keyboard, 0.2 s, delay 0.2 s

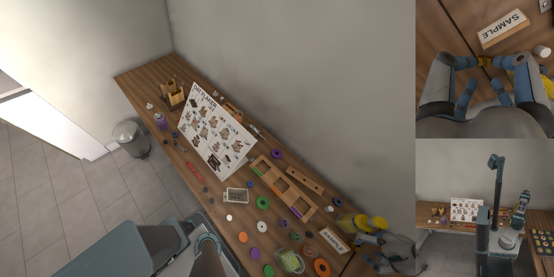R 599 682 -75, -1 100 0, 59 0 81, 49, tips 0 -34 157, 34 0 157, 0 34 157, -34 0 157. Base. Head 141 60. Camera 761, 0 87 50, 100 0 0

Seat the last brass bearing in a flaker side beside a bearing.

> f2 w1
